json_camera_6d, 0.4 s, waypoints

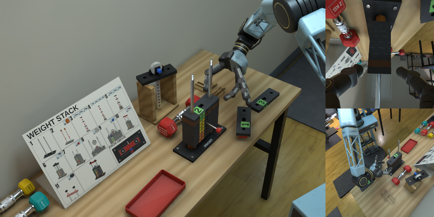R 212 -68 1585, -49 86 -12, 78 38 -50, 68, tips 0 -46 175, 30 124 157, 0 45 178, -30 124 157. Camera 1186, -4 -75 -66
{"arm": {"position": [0.212, -0.068, 1.585], "rotation": [0.385, 0.341, 0.857, 0.780, 0.377, -0.500], "gripper": 0.068, "thumb": [0.000, -0.046, 0.175], "index": [0.030, 0.124, 0.157], "middle": [0.000, 0.045, 0.178], "ring": [-0.030, 0.124, 0.157]}}

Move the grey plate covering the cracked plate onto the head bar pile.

{"arm": {"position": [0.161, -0.024, 1.542], "rotation": [0.384, 0.342, 0.858, 0.780, 0.377, -0.500], "gripper": 0.068, "thumb": [0.000, -0.047, 0.175], "index": [0.030, 0.124, 0.158], "middle": [0.000, 0.044, 0.178], "ring": [-0.030, 0.124, 0.158]}}
